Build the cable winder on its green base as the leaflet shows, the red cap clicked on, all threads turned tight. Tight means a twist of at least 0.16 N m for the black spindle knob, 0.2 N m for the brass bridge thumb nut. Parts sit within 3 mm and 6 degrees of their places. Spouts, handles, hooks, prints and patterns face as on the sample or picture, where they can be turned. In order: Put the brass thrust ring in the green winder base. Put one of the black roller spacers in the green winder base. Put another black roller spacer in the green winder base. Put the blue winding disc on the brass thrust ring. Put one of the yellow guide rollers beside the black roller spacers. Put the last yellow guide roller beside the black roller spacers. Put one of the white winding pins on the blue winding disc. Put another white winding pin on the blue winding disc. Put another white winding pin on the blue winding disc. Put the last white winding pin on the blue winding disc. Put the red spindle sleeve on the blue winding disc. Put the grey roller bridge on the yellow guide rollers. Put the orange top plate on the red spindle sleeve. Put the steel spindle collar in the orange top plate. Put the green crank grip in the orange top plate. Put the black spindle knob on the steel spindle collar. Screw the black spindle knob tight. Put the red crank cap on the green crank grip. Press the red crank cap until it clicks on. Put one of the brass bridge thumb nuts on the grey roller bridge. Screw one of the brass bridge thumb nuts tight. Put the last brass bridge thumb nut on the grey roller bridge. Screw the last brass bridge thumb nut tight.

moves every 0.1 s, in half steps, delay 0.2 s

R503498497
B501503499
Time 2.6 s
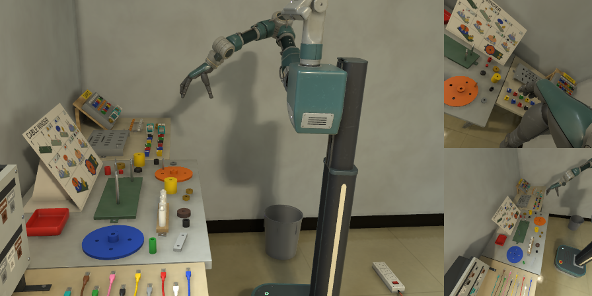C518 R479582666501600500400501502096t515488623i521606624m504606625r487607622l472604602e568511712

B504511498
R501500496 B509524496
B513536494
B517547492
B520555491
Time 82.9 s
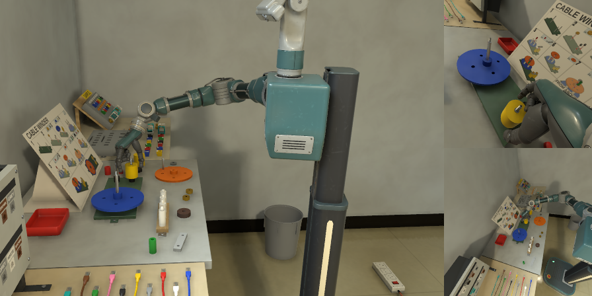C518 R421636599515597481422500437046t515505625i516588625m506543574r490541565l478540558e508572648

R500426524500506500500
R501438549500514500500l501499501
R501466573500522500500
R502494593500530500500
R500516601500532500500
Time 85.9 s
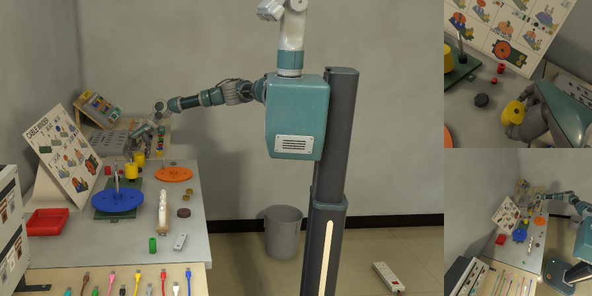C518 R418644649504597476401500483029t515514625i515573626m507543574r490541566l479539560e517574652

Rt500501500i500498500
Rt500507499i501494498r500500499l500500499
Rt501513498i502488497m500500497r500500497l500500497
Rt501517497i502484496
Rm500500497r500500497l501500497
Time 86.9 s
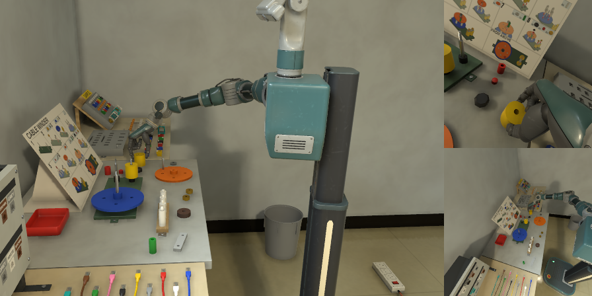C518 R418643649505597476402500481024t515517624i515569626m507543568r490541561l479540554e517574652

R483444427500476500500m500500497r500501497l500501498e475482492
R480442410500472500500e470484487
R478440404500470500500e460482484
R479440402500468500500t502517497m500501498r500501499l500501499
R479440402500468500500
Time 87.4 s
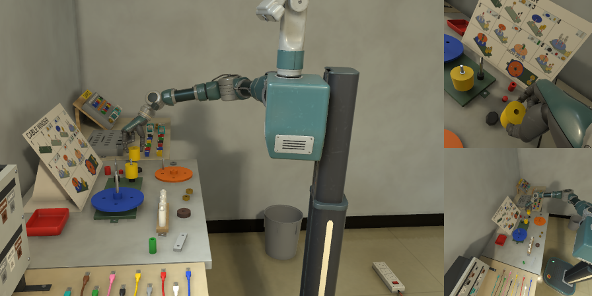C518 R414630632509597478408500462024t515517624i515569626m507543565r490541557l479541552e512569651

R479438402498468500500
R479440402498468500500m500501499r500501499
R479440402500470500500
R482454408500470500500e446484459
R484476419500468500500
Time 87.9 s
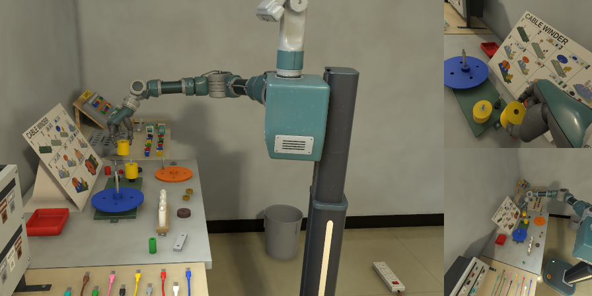C518 R409616608515597481422500438025t515517624i515569626m507545562r490542556l478541551e500566644

R489500442500472500500
R495516467500480500500
R500520490500490500500
hold
hold
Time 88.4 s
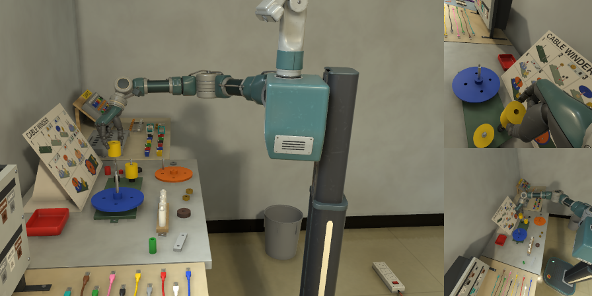C518 R406616596519597484436501424025t515517624i515569626m507545562r490543556l478541551e491566636

hold
R503498496
hold
R504504501
R504510501
R502518500
R502524498
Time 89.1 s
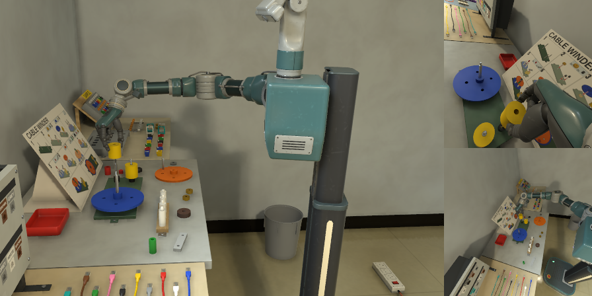C518 R406617597519597484436500423025t515517624i515569626m507545562r490543556l478541551e491567636

R502528498
R502528498
R502520498
R502512498
R501502496
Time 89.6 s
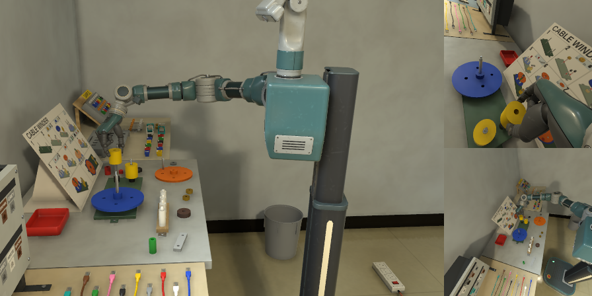C518 R406623597519597484436500423025t515517624i515569626m507545562r490543556l478541551e491570635

hold
R505498495
R507496497
R506498501
R503498505
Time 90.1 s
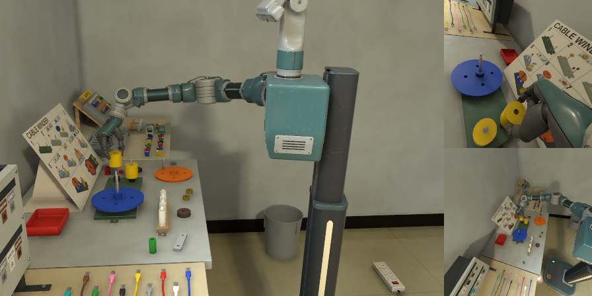C518 R406624597519597484436500423025t515517624i515569626m507545562r490543556l478541551e491570635

R500498502
R498498500
R501500496
R503502494
hold
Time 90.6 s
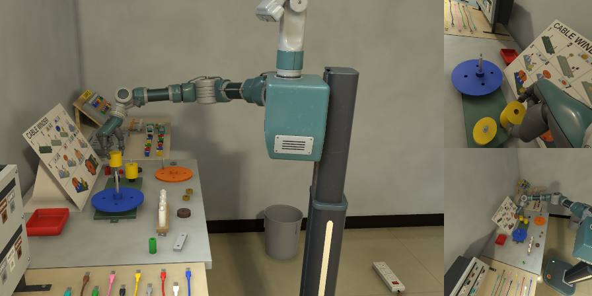C518 R406624597519597484436500423025t515517624i515569626m507545562r490543556l478541551e491570635

hold
hold
R503510496
R503524496
R502542498e494516489
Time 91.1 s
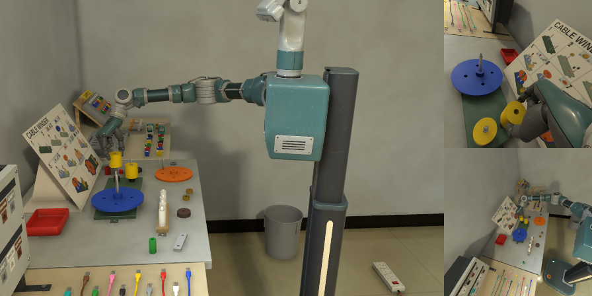C518 R406626597519597484436500423025t515517624i515569626m507545562r490543556l478541551e491571635

R502552498e494518487
R502544498
R503528496
R502510498
hold
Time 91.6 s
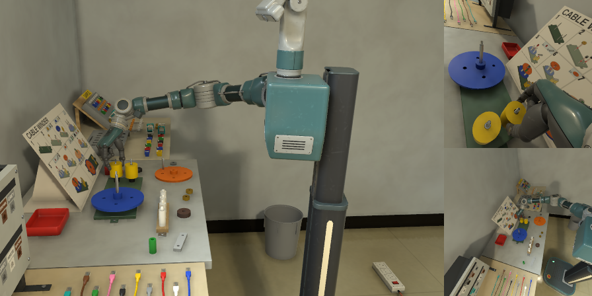C518 R406636597519597484436500423025t516517624i515569626m507545562r490543556l478541551e490575633

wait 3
Rt500509499i501491498
Rt500499500i500499500
Ri500501500
Rt500499500i500502500
Rt500499500i500502500
Rt500498500i500503500
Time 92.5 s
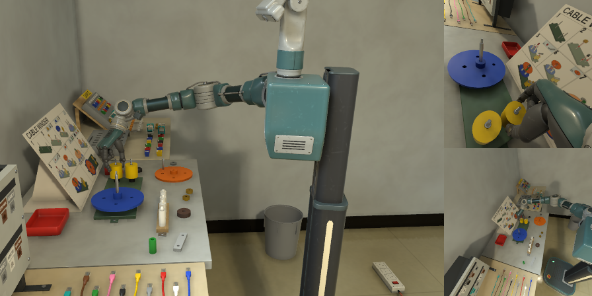C518 R406636597519597484436500423028t516515625i515571626m507545562r490543556l478541551e490575633

Rt500492500i500511500m500499504r500500503l500500502
Ri500512500m500498507r500499504l500499503
Rt500496500m500498508r500497504l501498506
Rt500501500m500499507r500498505
Rm500500505r500500504l500500503
Rr500500504l500500502
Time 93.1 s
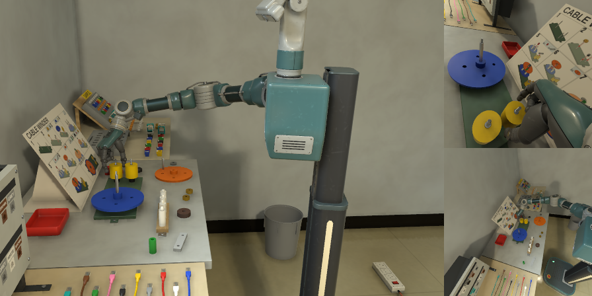C518 R406636597519597484436500423039t516509625i515584626m507543572r490540562l479539557e490575633

R503492496l500500502
R503480496i500499500r500500502
R505456493
R512428488
R529418472502500502500
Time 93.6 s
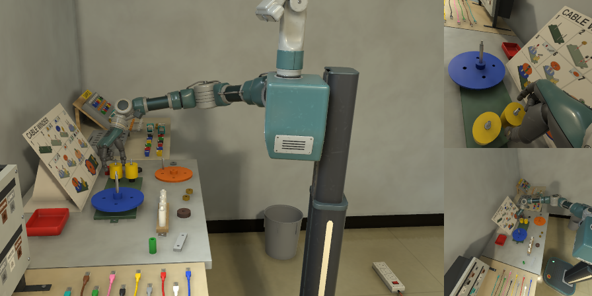C518 R406633597519597484436500423038t516510625i515583626m507543574r490540565l479540559e491573634

R552428451505500505500
R574456430507500507500e546470546
R583484420509500509500e543476539
R586504414507498509500e536484530
R586514414507498509500
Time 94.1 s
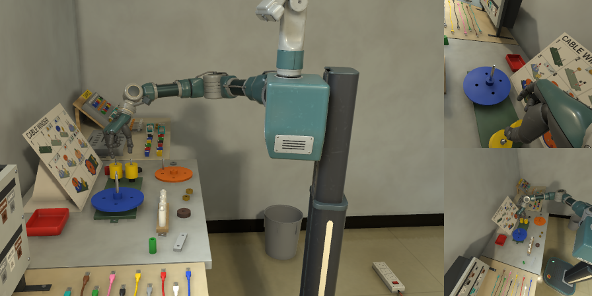C518 R419619585514598489435501424038t516510625i515583626m507543574r490541566l479540559e500565644

R586514414507500509500
R586514414507500509500
R586516414507500509500
R586516414507500507500
R584516418507500507500
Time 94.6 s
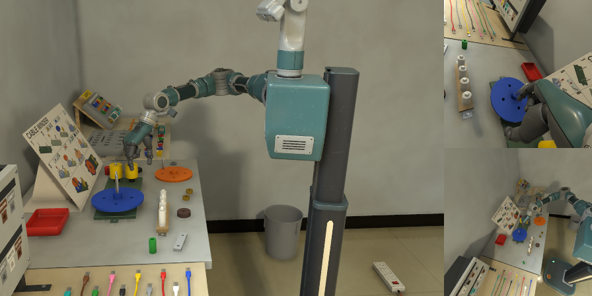C518 R440623565506600495436500423038t516510625i515583626m507543574r490541566l479540559e505564647

R579516423507500507500
R562520441505500507500
R538524463
R514522486
R505512495
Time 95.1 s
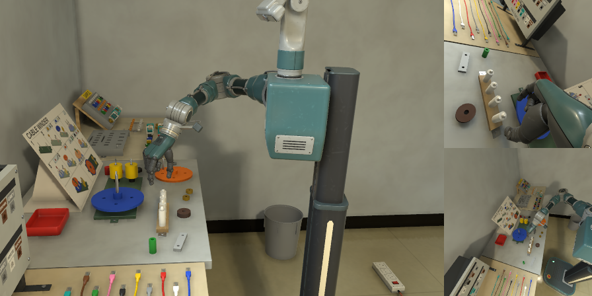C518 R456627549500600500436500423038t516510625i515583626m507543574r490541566l479540559e501568644

R502504498502500500500e498494500
R502500498
R500498498
R500500498t500502500i500499500
R500508500t500504500i500497500
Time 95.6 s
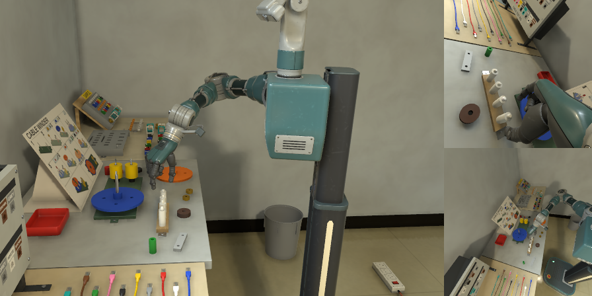C518 R457629549500600500436500423038t516510625i515583626m507543574r490541566l479540559e501567644

R502520500i500496500
R504534503t500504500i500496500
R504542501t499504500i500495500
R502538500t499504500i500495500
R502528498t500504500i500494500
R500514498t500504500i500493500
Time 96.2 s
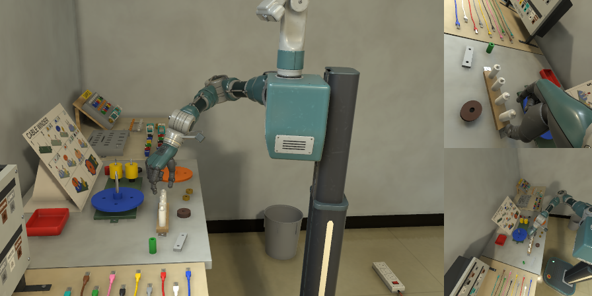C518 R457636549500600500436500423030t515515625i515577626m507543574r490541566l479540559e501572643

Rt500504500i500493500
Rt500505500i500493500
R502500498t500505500i500493500
Rt500505500i500493500
Rt500505500i501493500
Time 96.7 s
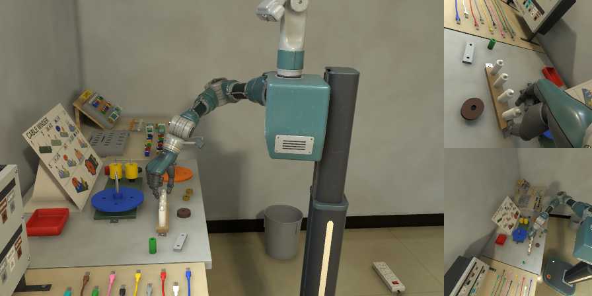C518 R457639549500600500436500423019t515521625i515567626m507543574r490541566l479540559e501573643

Rt500505500i501493500
Rt500506500i501493500
Rt500506500i500494500
Rt500505499i501493498
Rt501509497i502489495m500500498r500500498l500500498
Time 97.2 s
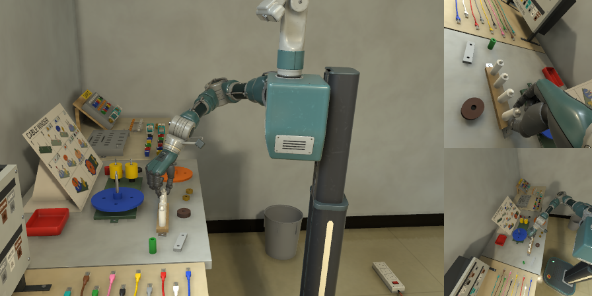C518 R457639549500600500436500423009t515527625i516559627m507543574r490541566l479540559e501573643

Rt501514495i502485493m500500497r500500497
Ri502487495m500500497l501500497
Rt501516496i502486495m500500497r500500497
Rt501515496m500500497r500500497l501501498
Rm500500497l500500498
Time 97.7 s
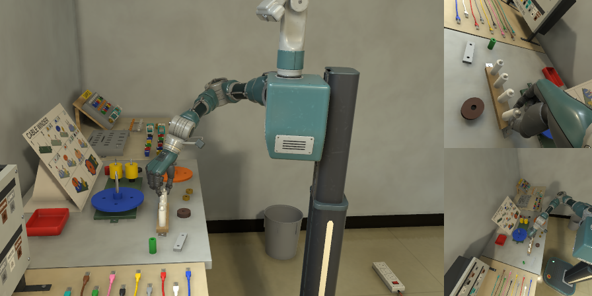C518 R457639549500600500436500423007t515528624i516557626m507543571r490540563l479540557e502573643

R502496498m500500497r500500497l500500498
R502486498
R498472498m500500497r500501497l500501498
R483454503
R464442511
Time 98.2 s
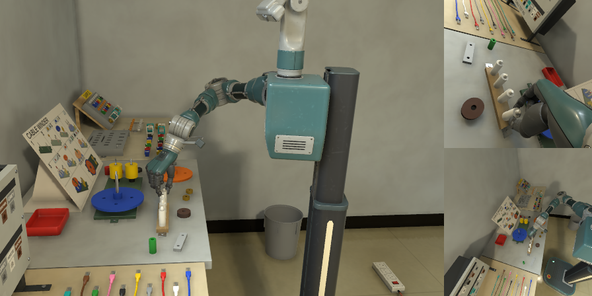C518 R457637549500600500436500423007t515528624i516558626m507543567r491540559l479540554e502572644

R436438518m500501498r499501499l500501498e490454500
R419444524
R407448528
R406450530m500501499r500501499
R409456528
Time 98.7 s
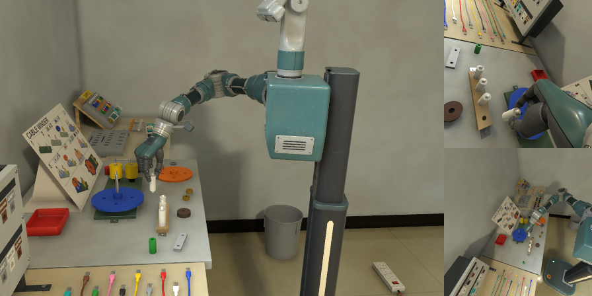C518 R443624554500600501436500423008t515528624i516558626m507545564r490542557l478542551e498563643

R413468527
R423496525e473502476
R438524521e481512481
R462548512e488522486
R481556505e492528489
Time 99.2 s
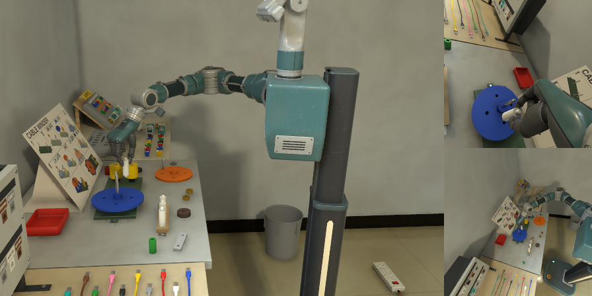C518 R421618561501600501436501423008t515528624i516558626m507545563r490543556l478542551e493561637

R494548501500500502500e497526493
R500536498e499520496
R503518496
hold
hold
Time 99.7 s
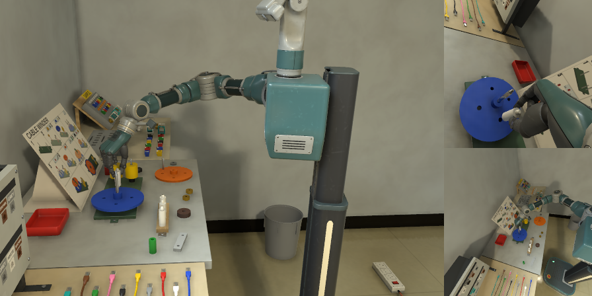C518 R417629562500600500436500423008t515528624i516558626m507545563r490543556l478542551e491566636

R502498498
hold
R502502500
R504510503
R506518503
R506522501
R504520499
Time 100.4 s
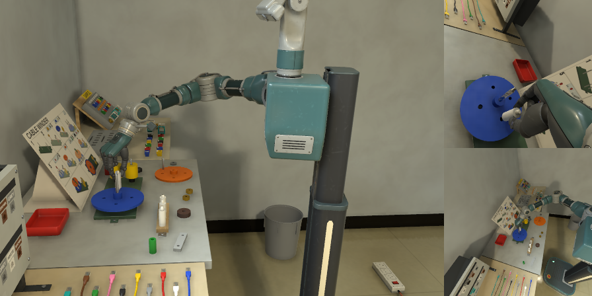C518 R417631563500600500436500423008t515528624i516558626m507545563r490543556l478542551e492567636

R502514498
R500506498
hold
Rt503515496
hold
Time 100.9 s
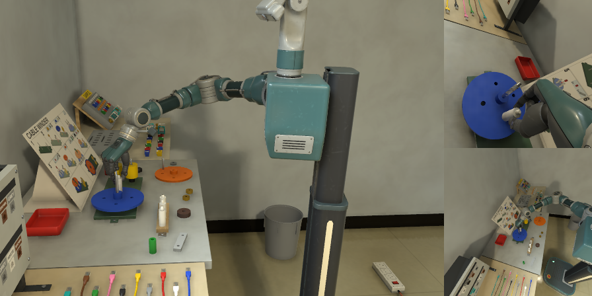C518 R417634563500600500436500423008t515528624i516558626m507545563r490543556l478542551e492569636

hold
hold
hold
hold
R502502498
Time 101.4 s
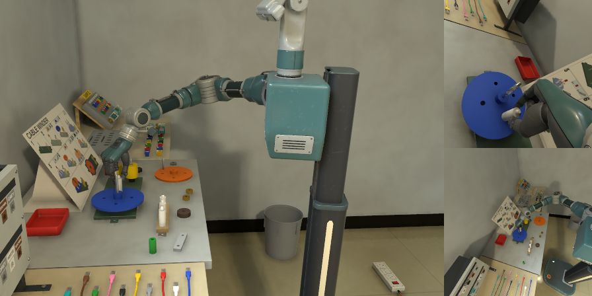C518 R417634563500600500436500423008t516528624i516558626m507545563r490543556l478542551e492569636

hold
hold
hold
Rt500507499i501493498
Rt499500500i500499500
Rt500499500i500501500
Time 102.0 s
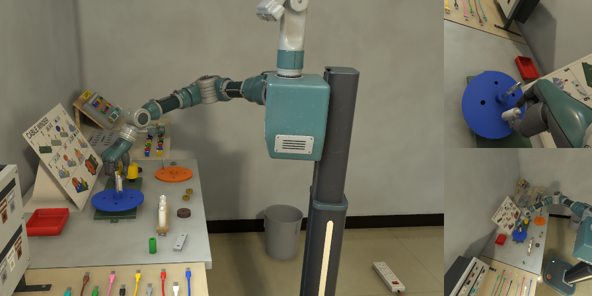C518 R417635563500600500436500423008t516528624i516558626m507545563r490543556l478542551e492569636

Rt501499500i500502500
Rt501498500i500502500
Rt500497500i499503500
Rt499492499i499512499m500498503r500500503l500499503
Rt499489500i499515500m500499504r500499504
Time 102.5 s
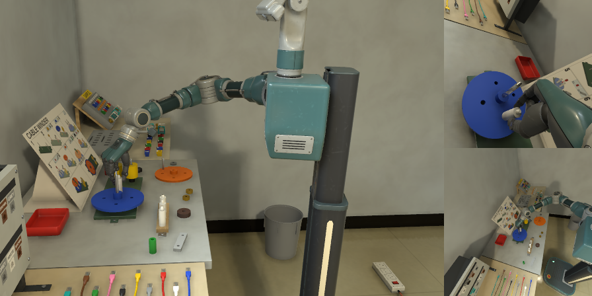C518 R417635563500600500436500423012t516526625i516560626m507545563r490543556l478542551e492569636

Rt500492500i500513500m499499507r500498507l501498506
Rt500498500i500506500m499499507l500499504
Rm499500506r500500503l500500503
Rt500502500m500500504r500500502l500500502
Rr500500502
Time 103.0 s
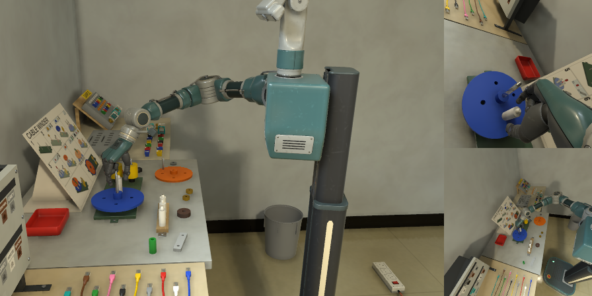C518 R417635563500600500436500423028t515516624i515576626m506543571r490541563l478540557e492569636

R503498496
R503492496m500500501r500500502l500500501
R503480496
R502458498
R503432496l501500501
R514414490e503458509
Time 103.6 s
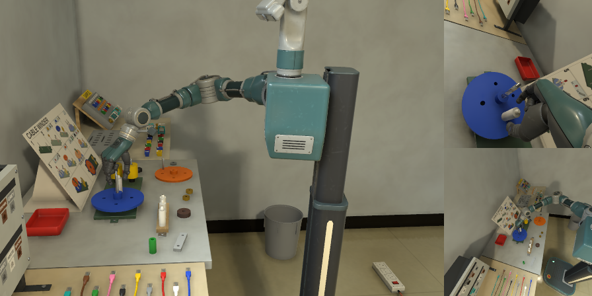C518 R417632563500600500436500423027t515518624i515576626m506543574r490541566l478540559e492568636

R532408479e506454511
R556430466e512464514
R576468451e514480514
R590506443
R592528439
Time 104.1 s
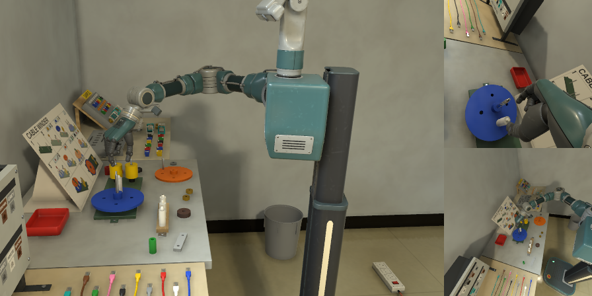C518 R425614559499600500436500423027t515518624i515576626m506543574r490541566l479540559e494559639

R592538441
R592540441
R588540443
R581538448500500498500e488526486
R561536459e490526488
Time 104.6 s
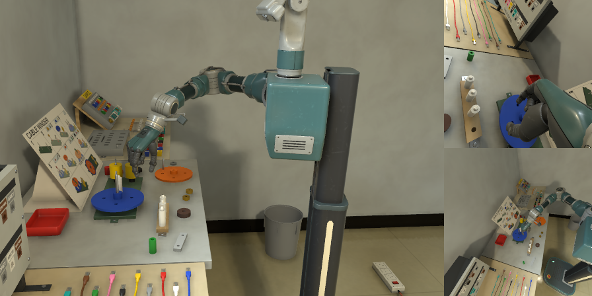C518 R447621545499600500436500423027t515518624i515576626m506543574r490541566l479540559e494563639

R536532477e495520493
R516524488
hold
hold
hold
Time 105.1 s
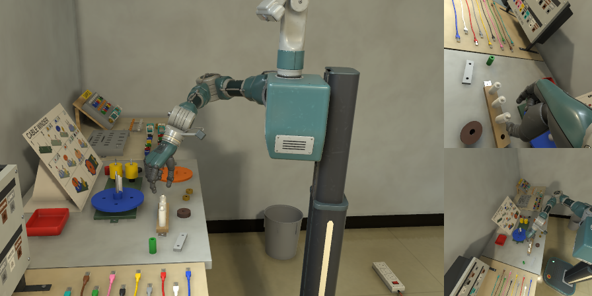C518 R458629538500600500436500423027t515518624i515576626m506543574r490541566l479540559e492568637

hold
hold
R500500500
hold
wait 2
R502510498t500505500i500494500
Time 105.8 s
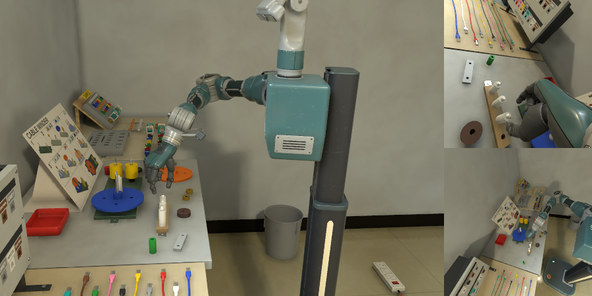C518 R457629538500600500436500423027t515518624i515576626m506543574r490541566l479540559e493568637

R502522500
R504536501t500505500i500494500
R504540501t500504500i500494500
R504538501t500504500i500494500
R502530500t499504500i500494500
R502516498t499504500i500494500
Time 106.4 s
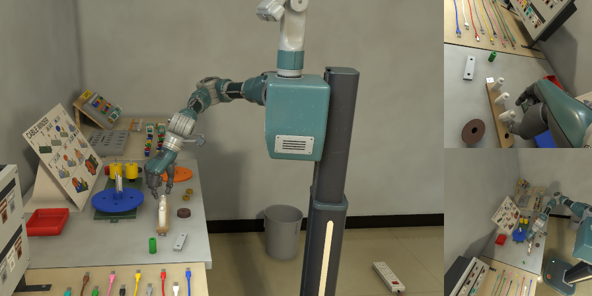C518 R458636539500600500436500423017t516524624i515568626m506543574r490541566l479540559e493573637

Rt500505500i501494500
Rt500505500i501493500
Rt500505500i501493500
R502500498t500503499i500495498
Rt501509497i501491496m500500498r500500498l500500498
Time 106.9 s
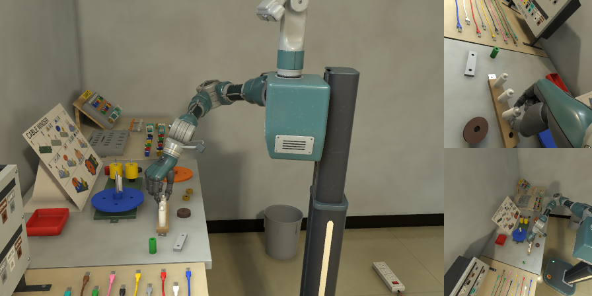C518 R458639539500600500436500423008t515529625i516561626m506543574r490541566l479540559e494574636

Rt501514496i502487495m500500497r500500497
Ri502488496l501500497
Rt501514496i502487496m500500497r500500497
R500492498m500500497r500500497l501500498
R500478498m500500497l500500498
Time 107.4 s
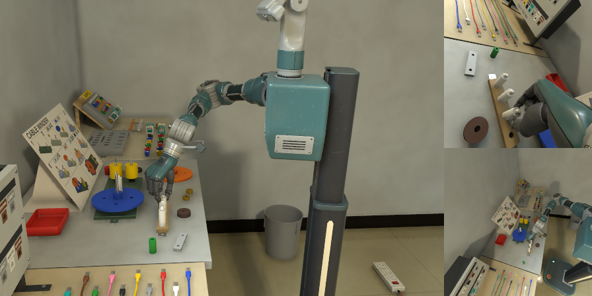C518 R458639539500600500436500423007t515529624i516559626m506544572r490541564l479540557e494574636

R493456495m500500497r500500497l500500498
R477434490e486454498
R450428484500498500500m500500497r500500497l500501498
R418440479500496500500
R398456478500494500500m500500497r500501497l500501498
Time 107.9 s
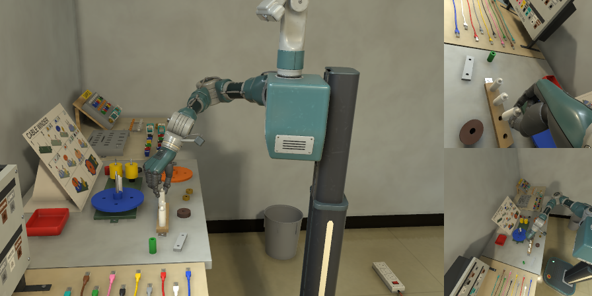C518 R455629538500600500436500423007t515530624i516559626m506544568r490540560l479540554e491566635

R389462487500494500500
R390462503500494502500m500501497l500501498
R395460524500494502500r499501499e481482477
R402466544500494502500e492490489
R410472557500494502500e493500491
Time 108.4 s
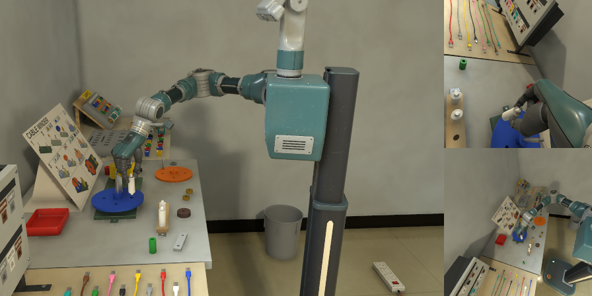C518 R429619536500600500440500420007t515530624i516559626m506545563r490541557l478541551e483561627

R424498557500494500500e497514493
R440526547
R461550530
R481560515
R495556505
